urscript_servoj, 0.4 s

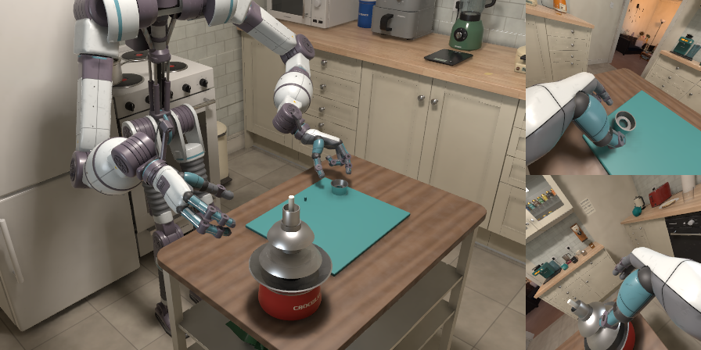R joints 23 20 10 107 36 -56 58, 760 -326 298, 55 69 -46, 78 -62 0, 100, tips 21 -3 153, 30 118 155, 6 118 155. L joints 9 57 -44 122 -21 -68 150, 535 299 68, 66 -33 -67, -45 -89 0, 50, tips 21 -10 154, 21 -105 155, 9 -55 93. Torso joints 562. Base. Camera 1543 -893 929, -66 57 -49, 66 75 -1
servoj([0.3954, 0.3461, 0.1659, 1.8633, 0.6326, -0.9838, 1.0087]) # right
rq_move(40) # right
set_thumb([0.021, -0.003, 0.153]) # right
set_index([0.030, 0.118, 0.155]) # right
set_middle([0.006, 0.118, 0.155]) # right
servoj([0.1650, 0.9909, -0.7707, 2.1361, -0.3636, -1.1819, 2.6255]) # left
rq_move(148) # left
set_thumb([0.021, -0.010, 0.154]) # left
set_index([0.021, -0.105, 0.155]) # left
set_middle([0.009, -0.055, 0.093]) # left
set_torso([0.562])
set_base([0.000, 0.000, 0.0000])

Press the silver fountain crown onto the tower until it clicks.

rq_move(41) # right
set_thumb([0.021, -0.002, 0.153]) # right
servoj([0.2098, 0.9042, -0.7884, 2.0352, -0.3802, -1.1483, 2.5960]) # left
rq_move(163) # left
set_thumb([0.021, -0.015, 0.154]) # left
set_index([0.021, -0.101, 0.155]) # left
set_base([0.000, 0.000, -0.0001])
